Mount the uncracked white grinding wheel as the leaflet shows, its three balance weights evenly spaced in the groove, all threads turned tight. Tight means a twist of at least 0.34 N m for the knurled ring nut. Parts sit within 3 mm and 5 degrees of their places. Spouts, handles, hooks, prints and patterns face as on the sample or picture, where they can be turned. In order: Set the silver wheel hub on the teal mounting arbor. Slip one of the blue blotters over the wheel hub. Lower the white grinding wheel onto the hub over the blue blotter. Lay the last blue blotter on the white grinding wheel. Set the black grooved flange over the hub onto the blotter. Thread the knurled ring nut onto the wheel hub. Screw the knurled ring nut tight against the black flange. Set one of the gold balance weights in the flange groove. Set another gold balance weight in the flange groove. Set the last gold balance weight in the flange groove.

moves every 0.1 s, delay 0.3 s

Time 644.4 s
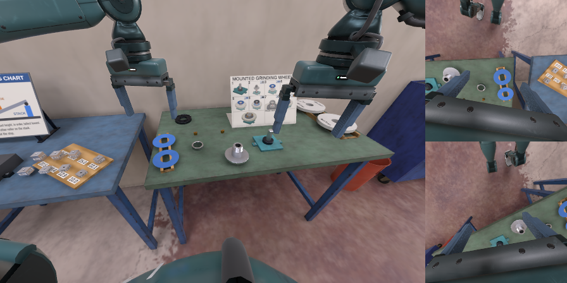C538 R546545315500600500401500512110e607502271 L459547336500600499401500512110e398504294

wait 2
L501500502501501499500
L502501505503502498500
L504502508505503497500
L506502511507504496500
L507501515509506495500
L508500519512507495500
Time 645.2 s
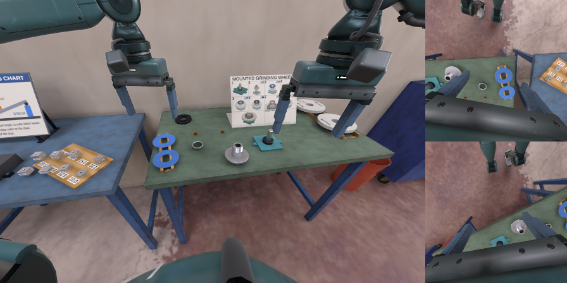C538 R546545315500600500401500512110e607502271 L460547338502600502401502514110e398505294

L510499522514509494500
L512497524516510493500
L513494526518512493500
L515490527521513493500
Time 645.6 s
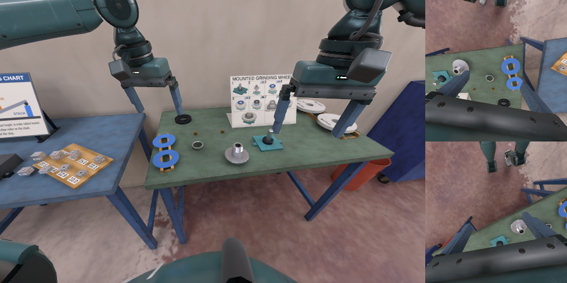C538 R546545315500600500401500512110e607502271 L463548344510598516403506523110e396506294

L516485528524515493500
L516480528527516493500
L517474527530517493500
L518469523532518495500
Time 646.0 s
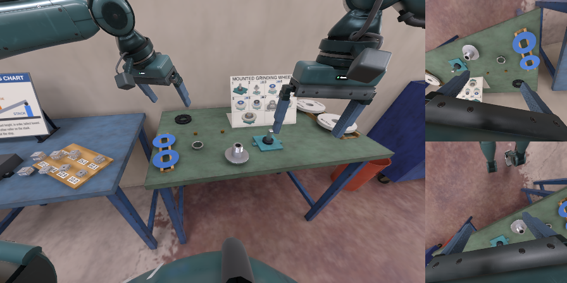C538 R546545315500600500401500512110e607502271 L469545355525589539410507542110e394510294

L518462518534519496500
L517457512537519497500
L516453505540519498500
L516450496542519500500
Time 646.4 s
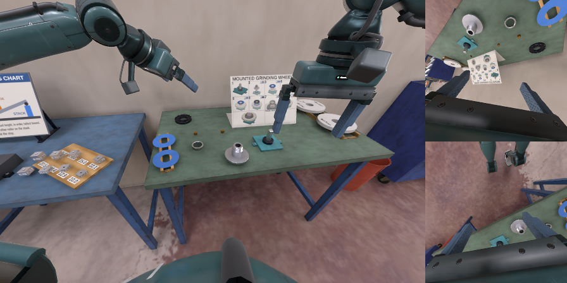C538 R546545315500600500401500512110e607502271 L477533366545563563424491564110e390515293

L515447487544519501500
L512451483542517499500
L509464488533514494500
L507481497520512490500e499521506
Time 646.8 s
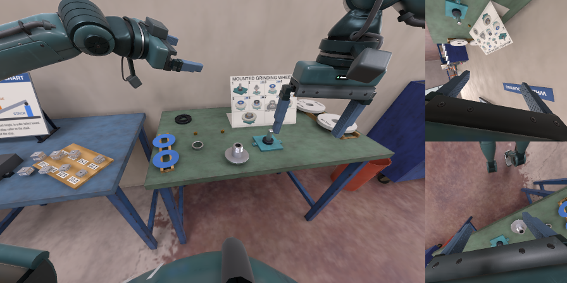C538 R546545315500600500401500512110e607502271 L483513367566521573442452566110e385520290

L509490496516512491500e502519508
L513491481522514498500
L516491462531516505500
L516496452535517510500e498513500
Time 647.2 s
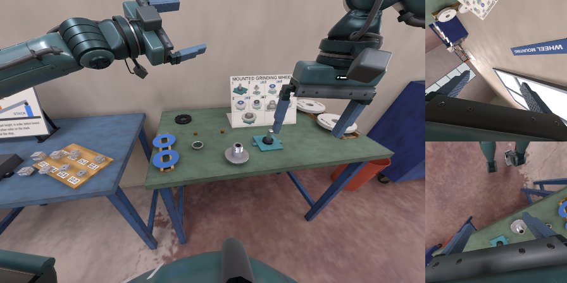C538 R546545315500600500401500512110e607502271 L487500363579485560448432552110e382527290

L515507448536517513500e497514499
L514519449535517515500e497514499
L511528451534516517500e498512499
L507538455533516519500e497512498
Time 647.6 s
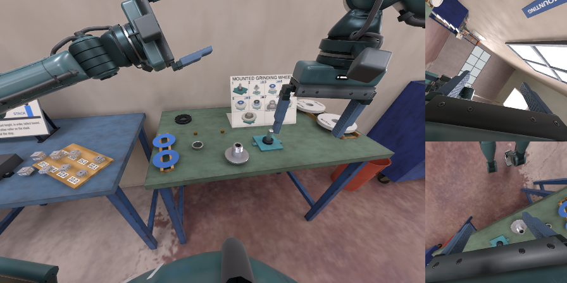C538 R546545315500600500401500512110e607502271 L493497347591472530464411527110e382533291

L502546461531515521500e498510498
L497552468529514522500e497511498
L493556475528512524500e497510498
Re500501501 L488558483526511525500e498509497
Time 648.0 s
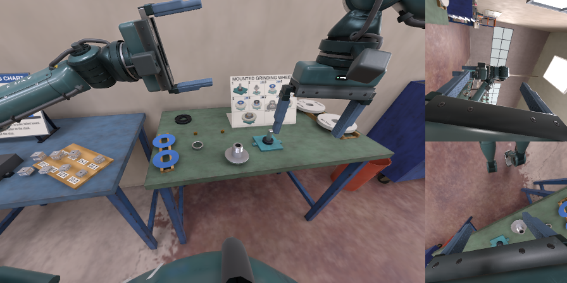C538 R546545315500600500401500512110e607502271 L497510327599489497489402485110e381538291

L483558491523509526500e499509497
L478557498522507526500e497508496
Re500502501 L473555504520506526500e498508497
L470550509518504526500e498509497
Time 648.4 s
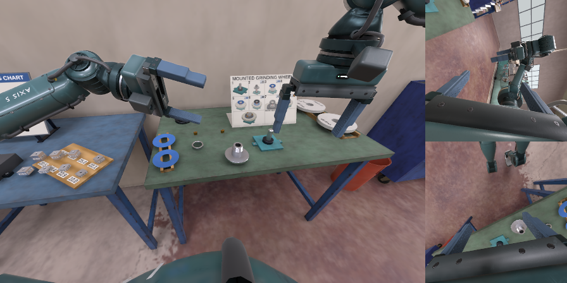C538 R546544315500600500401500512110e607502271 L493533317595527483515416448110e380542289

L467544512517502526500e500507498
L466539514515501525500e498506497
L465533515513500523500e497505496
L464528516512498522500e499505497
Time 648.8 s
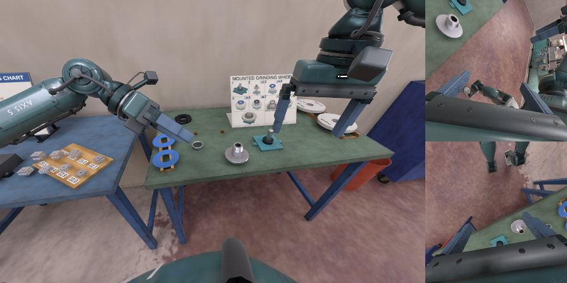C538 R546544315500600500401500512110e607503271 L482556319577563490536444426110e379546288

L465522516511497521500e498505497
L467518515509497519500e500504499
L469514513508497517500e499504498
L472510512507497515500e499503498
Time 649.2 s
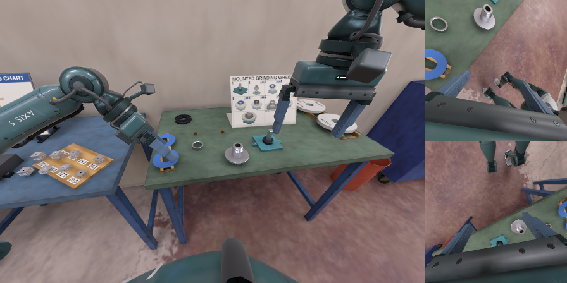C538 R546545315500600500401500512110e607503271 L467569326552585506551474418110e378549286

L475508510506497513500e499503498
L478505508504497511500e501503500
L482504506503497509500e501502500
L487502505503498507500e499501499
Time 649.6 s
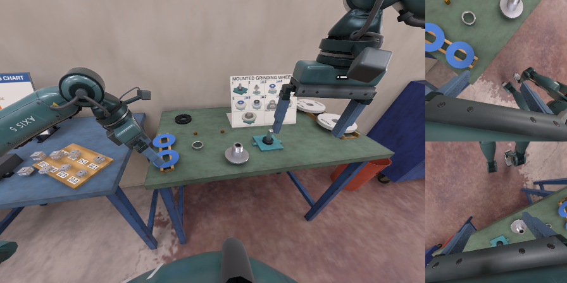C538 R546545315500600500401500512110e607503272 L454575332531593518558496419110e378550285

L490502503502498505500e499501499
L494501501
hold
hold
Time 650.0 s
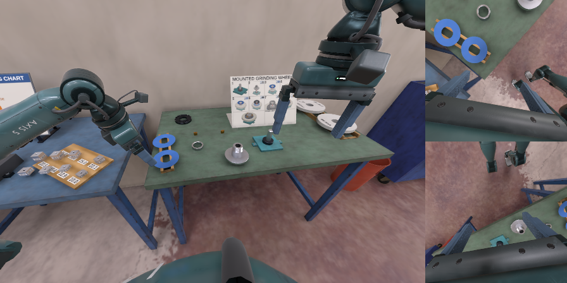C538 R546545315500600500401500512110e607503272 L447576334519595523561507421110e378551285

hold
R499506506500505502466 L500507505498495500500
R497514514500511505500e501504503 L499516512496488500500
R495525525500518509500e502509506 L499528521492479499500
R493533533499525512500 L499537527489471499500
